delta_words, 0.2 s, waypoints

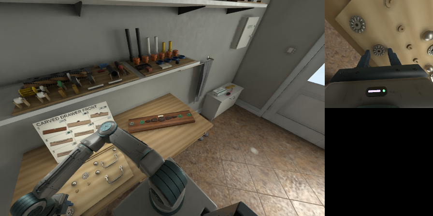R -468 739 53, 1 100 0, -12 0 99, 50. Base. Camera 771, 0 67 75, 100 0 0

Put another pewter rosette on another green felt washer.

R down 9 tipaway 0 B500500500
